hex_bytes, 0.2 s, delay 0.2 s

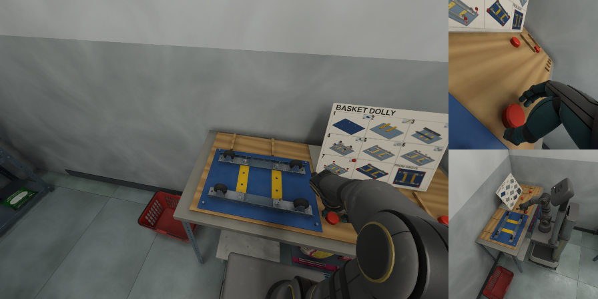R 380 579 251, 0 100 0, 98 0 -20, 51, tips 13 8 104, 20 71 105, 5 71 105. Base. Head 11 45. Camera 1494, 0 71 71, 100 0 0

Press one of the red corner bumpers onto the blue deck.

80080080080080080064B80081B8008007E67FD8007E6800800800800800800
